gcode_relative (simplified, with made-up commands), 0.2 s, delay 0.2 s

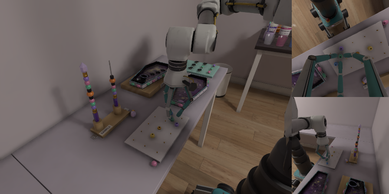R 373 -46 49, 0 0 -100, 84 55 0, 25, tips 0 -18 200, 16 9 200, -16 10 200. Camera 167 430 492, 47 -67 -57, -83 -56 -3

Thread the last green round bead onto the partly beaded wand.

G91 G1 X2.9 Y-1.0 Z-13.0 A0.0 B0.0 C0.0 S25.1
